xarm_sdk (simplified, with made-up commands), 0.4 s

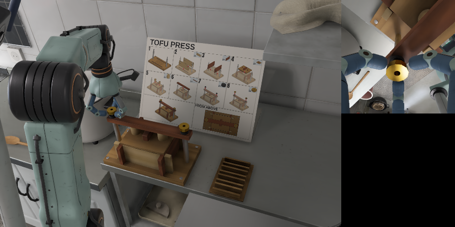R 284 210 157, 0 2 -100, -89 -47 -1, 34, tips 0 -25 132, 21 12 132, -21 12 132. Base. Camera -167 -479 774, 56 54 -63, 64 -76 -9
arm.set_servo_cartesian([284.0, 210.5, 157.3, -179.7, 0.8, -62.3])
arm.set_gripper_position(201)
arm.move_thumb(0.0, -25.2, 132.2)
arm.move_index(21.3, 12.3, 132.0)
arm.move_middle(-21.1, 12.4, 132.3)
base.move(0.0, 0.0, 0.0)

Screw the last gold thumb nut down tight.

arm.set_servo_cartesian([284.0, 210.6, 157.2, -179.7, 0.8, -62.4])
arm.set_gripper_position(63)
arm.move_thumb(0.0, -17.7, 130.6)
arm.move_index(14.1, 7.6, 129.5)
arm.move_middle(-12.7, 7.4, 129.8)
base.move(-0.1, 0.2, 0.0)
